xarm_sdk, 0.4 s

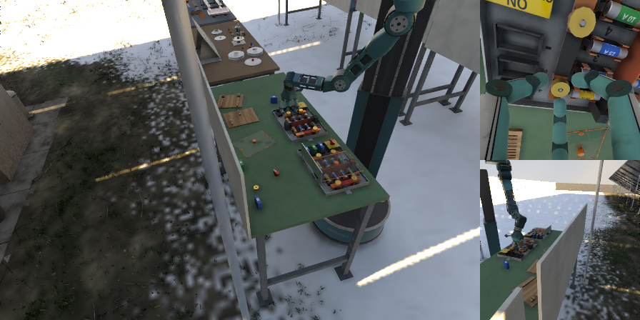R 66 -460 904, 10 6 -99, 86 49 12, 36, tips 0 -26 153, 23 13 152, -23 13 153. Base. Camera 1405 71 1890, -60 -41 -69, -50 86 -9
arm.set_servo_cartesian([66.5, -459.7, 904.3, 173.3, -0.1, 119.6])
arm.set_gripper_position(207)
arm.move_thumb(0.0, -26.5, 152.7)
arm.move_index(22.8, 13.2, 152.2)
arm.move_middle(-22.7, 13.1, 152.9)
base.move(0.0, 0.0, 0.0)

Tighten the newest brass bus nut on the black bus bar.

arm.set_servo_cartesian([66.8, -459.7, 903.6, 173.2, 0.1, 119.3])
arm.set_gripper_position(149)
arm.move_thumb(0.0, -20.5, 152.7)
arm.move_index(18.8, 11.2, 153.2)
arm.move_middle(-17.7, 10.1, 152.9)
